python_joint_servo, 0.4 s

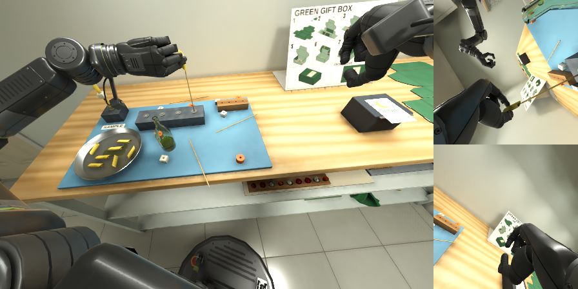R joints 120 44 -72 124 61 -84 62, 494 -97 254, 46 4 -89, 85 29 45, 5, tips 17 32 106, 18 62 108, 6 43 74, -10 40 66, -22 39 59. L joints 116 88 -91 115 151 -31 -135, 512 275 239, 95 -27 -14, 27 96 -5, 2, tips 15 -34 125, 16 -57 125, 6 -44 73, -9 -41 64, -21 -39 58. Torso joints 182. Base. Head 20 43. Camera 151 30 397, 57 25 -79, 34 -94 -6
right.servo_j([2.090, 0.766, -1.260, 2.164, 1.063, -1.458, 1.076])
right.gripper.move(0.005)
right.move_thumb(0.017, 0.032, 0.106)
right.move_index(0.018, 0.062, 0.108)
right.move_middle(0.006, 0.043, 0.074)
right.move_ring(-0.010, 0.040, 0.066)
right.move_little(-0.022, 0.039, 0.059)
left.servo_j([2.032, 1.529, -1.593, 2.012, 2.643, -0.535, -2.354])
left.gripper.move(0.002)
left.move_thumb(0.015, -0.034, 0.125)
left.move_index(0.016, -0.057, 0.125)
left.move_middle(0.006, -0.044, 0.073)
left.move_ring(-0.009, -0.041, 0.064)
left.move_little(-0.021, -0.039, 0.058)
torso.move(0.182)
base.move(0.000, 0.000, 0.000)
head.move(0.349, 0.750)

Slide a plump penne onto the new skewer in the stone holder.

right.move_index(0.018, 0.061, 0.108)
right.move_middle(0.006, 0.043, 0.075)
right.move_little(-0.021, 0.039, 0.060)
left.servo_j([1.956, 1.552, -1.619, 2.036, 2.739, -0.494, -2.519])
left.gripper.move(0.000)
left.move_thumb(0.015, -0.036, 0.124)
left.move_index(0.016, -0.055, 0.125)
left.move_middle(0.006, -0.044, 0.072)
left.move_ring(-0.010, -0.041, 0.065)
left.move_little(-0.022, -0.039, 0.059)
